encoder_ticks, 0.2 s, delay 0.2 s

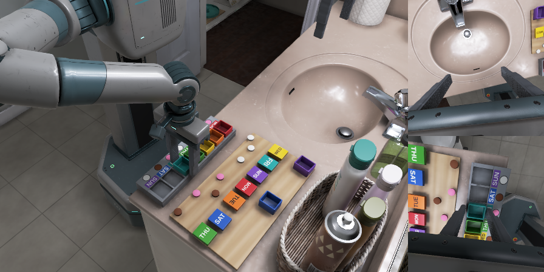R joints 116 46 -124 125 -83 69 -24, 492 -241 42, 0 0 -100, -99 -11 0, 54. L joints 114 49 -91 106 110 -102 58, 550 282 243, 0 0 -100, 0 -100 0, 128. Torso joints 584. Camera 899 -579 726, -47 48 -74, 71 70 0
3371,2574,639,3473,1102,2828,1779,54,3348,2610,1009,3250,3299,888,2711,128,584

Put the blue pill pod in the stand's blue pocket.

3383,2576,647,3472,1118,2839,1773,54,3348,2610,1009,3251,3299,888,2711,128,584
